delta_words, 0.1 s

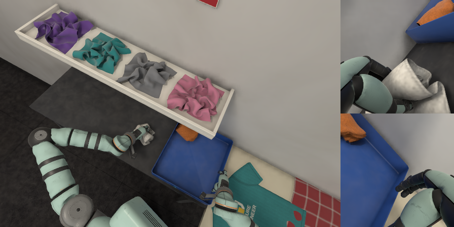R 316 859 99, 4 100 8, 46 -9 88, 74, tips 13 -4 105, 18 82 106, 3 82 105. L -28 940 348, 24 93 28, -60 36 -71, 14, tips 13 -25 105, 18 -51 105, 4 -53 105. Base. Camera 1776, 10 89 45, 99 -12 0

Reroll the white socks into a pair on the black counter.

R right 0t500500500i500499500m500500500 L up 11 away 1 tipnear 4 cw 1 tipleft 4 close 14t500494498i500504499m500502499 B500500500
